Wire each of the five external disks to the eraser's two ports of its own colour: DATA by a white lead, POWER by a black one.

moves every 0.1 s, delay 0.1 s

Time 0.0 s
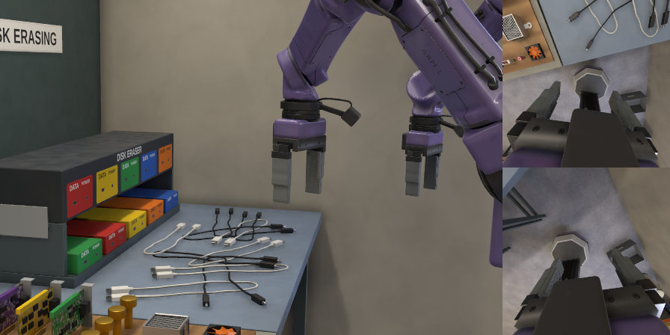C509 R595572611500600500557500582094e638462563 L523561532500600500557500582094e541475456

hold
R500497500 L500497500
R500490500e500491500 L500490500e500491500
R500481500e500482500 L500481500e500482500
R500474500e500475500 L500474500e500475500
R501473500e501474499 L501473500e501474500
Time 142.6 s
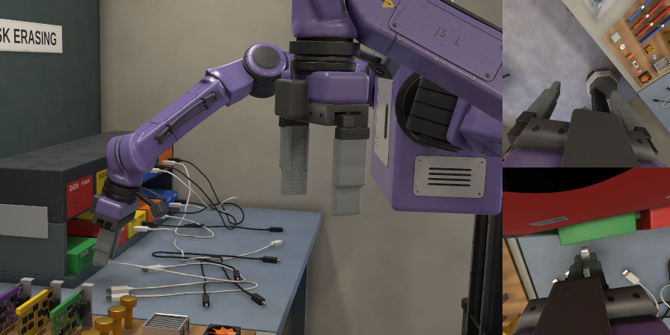C509 R432601565473596505519500598016e507509604 L520540421500600500458500591094e594524418

hold
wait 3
R497500500501500501500
R495500499501499502500
R493500499
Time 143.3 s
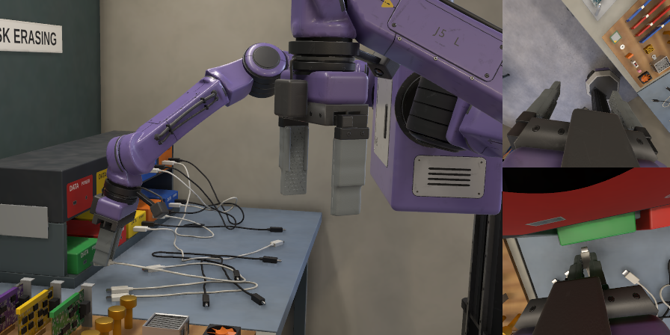C509 R432602565473596505519500598016e507509604 L520540421500600500458500591094e594524418

R493500500500500502500
R493500501500500501500
R493500502
R493500501
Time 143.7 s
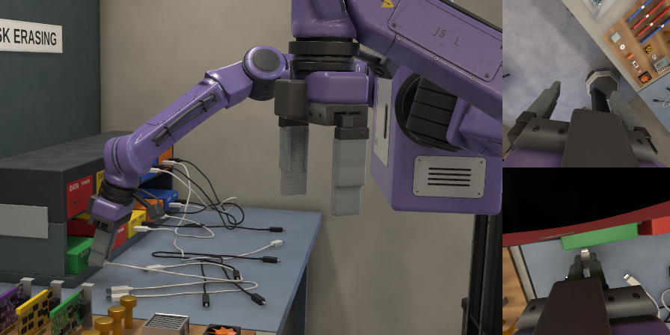C509 R429602565471596506519500598016e507510603 L520540421500600500458500591094e594524418

R493501502
R491501502
R489501502
R488501502
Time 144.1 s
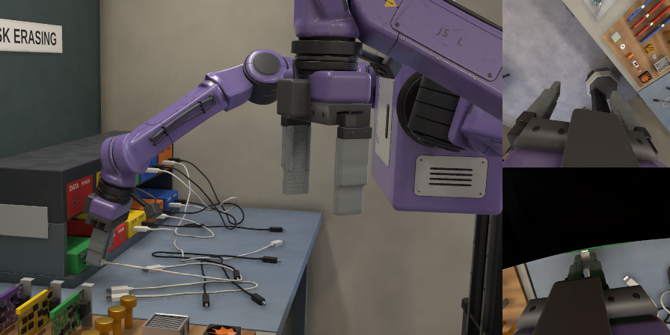C509 R428602565472596506518500598016e507513602 L520539421500600500458500591094e594524418

R487501503
R485501503
R485501503
R483501503
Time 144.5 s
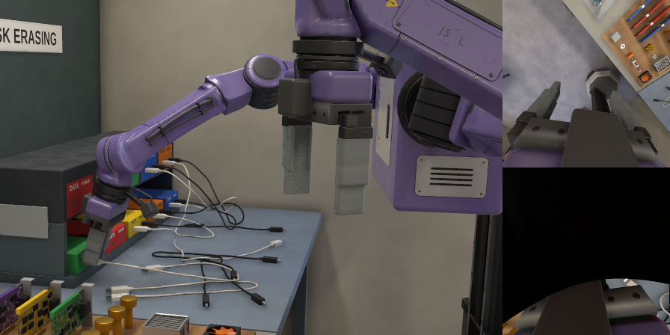C509 R427602565473596506518499598016e507515601 L521539421500600500458500591094e594524418

R481501504
R479501504
R476501504
R495505500500500500500
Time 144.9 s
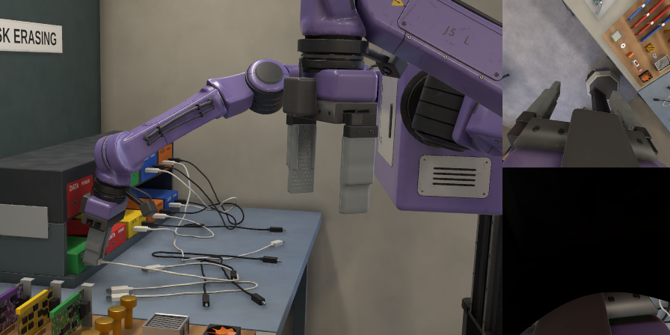C509 R427602565475597506518499598016e507518600 L522539421499600500458500591094e594524418

hold
hold
hold
hold
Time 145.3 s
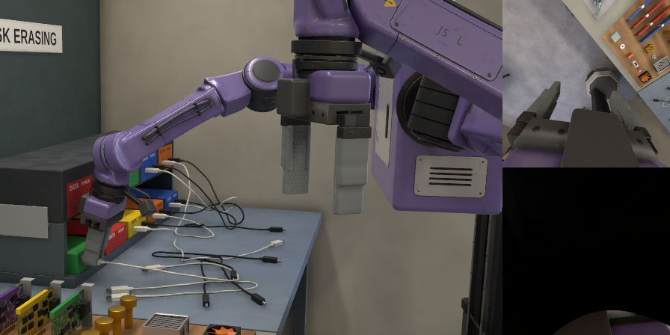C509 R427602565475597506518499598016e507516600 L520539421500600500458500591094e594524418

hold
R496504500499500500512
R497504499
R498504499
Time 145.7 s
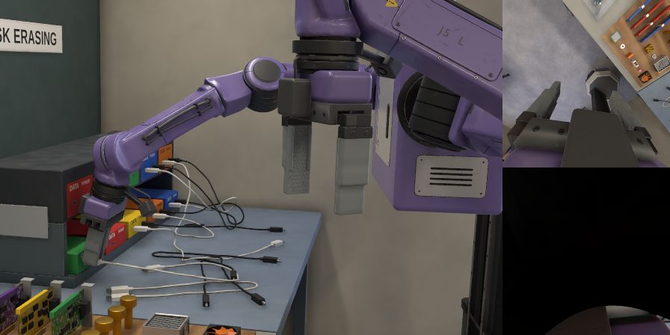C509 R427602565475597506518499598016e507516600 L520539421500600500458500591094e594524418

R499502500500500500500
hold
hold
hold
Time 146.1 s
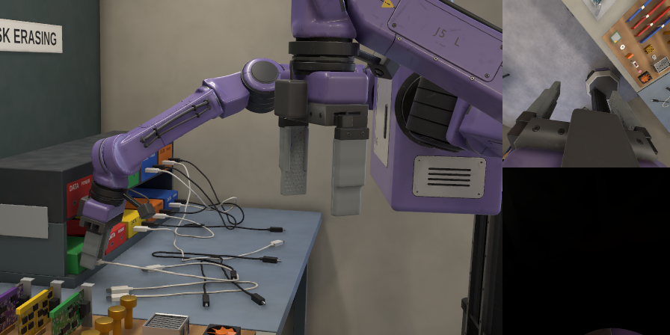C509 R426603565475597505518499598028e507516600 L520540421500600500458500591094e594524418

hold
hold
hold
R501493500
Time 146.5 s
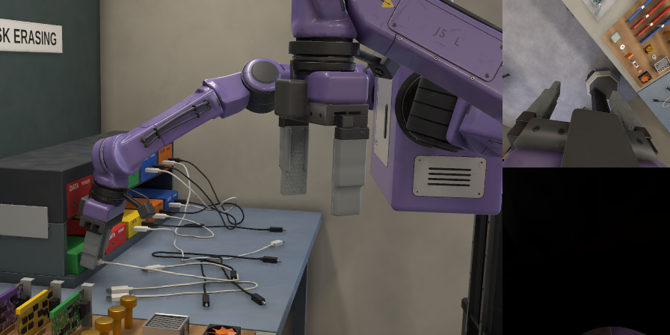C509 R426603565475597505518499598028e507516600 L520540421500600500458500591094e594524418

R504485500500499500500
R515476501500493500500
R527473503500484500500
R541480507500472500500e507454543
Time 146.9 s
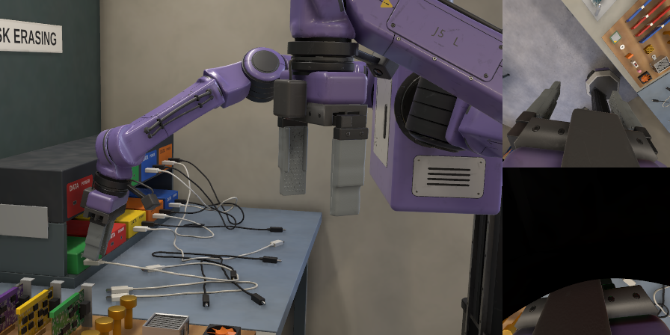C509 R429597565475597504514499599028e507511602 L519540421500600500458500591094e594524418

R552490510500462500495e510462552
R558499511500456500500e512474557
R560501512499453500500
R561502511499452499500
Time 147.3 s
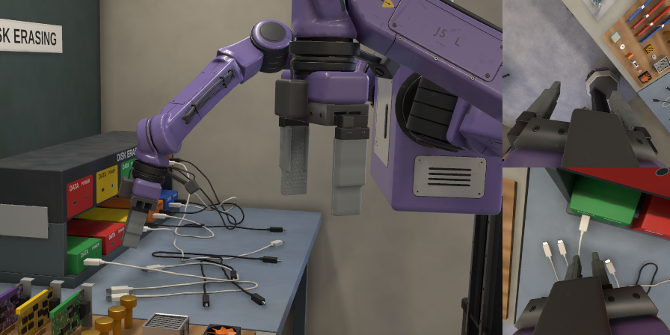C509 R447593568474596493469499595023e511496619 L520540421500600500458500591094e594524418

R562502512499451499500
R561502511500451500500e518506553
R561502512500452500500
R560502512500453499500
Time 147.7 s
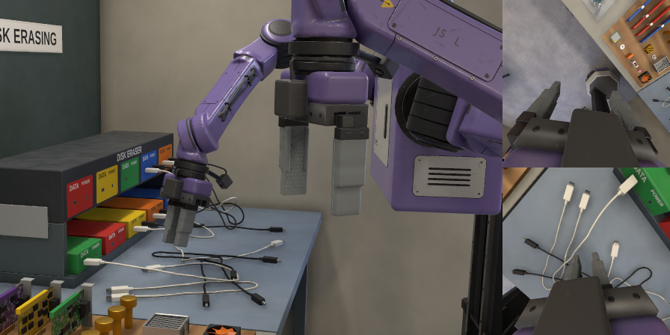C509 R468594572482596479421499561023e517494638 L520540421500600500458500591094e594524418

R557503512500454499500
R551503510499459499500e516515531
R543504509499465499500e513514524
R531507506500475499500e508514517
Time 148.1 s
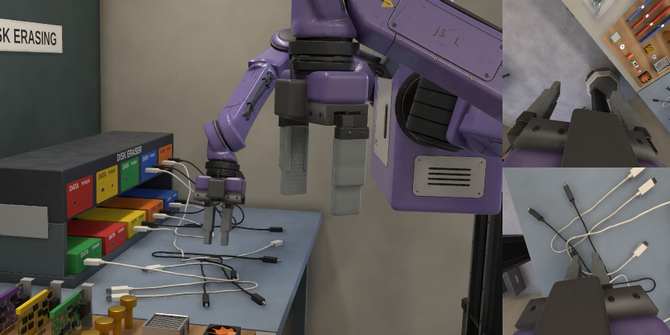C509 R488595575496596473401499512023e524498652 L520540421500600500458500591094e594524418

R520510504500484499500e503510508
R510509502
R504506501
hold
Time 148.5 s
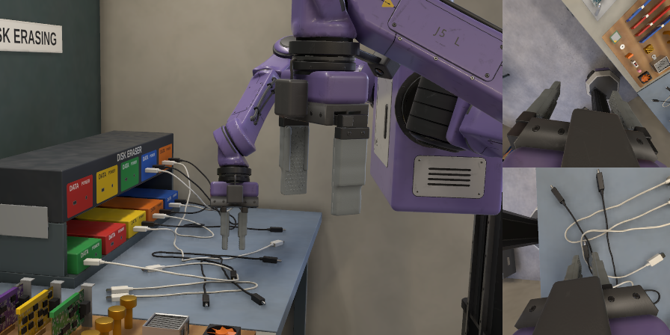C509 R495597576502596472400500493023e526502656 L520540421500600500458500591094e594524418

hold
hold
R500504500502499500500
R500510499504499501500
R501519497507499501500
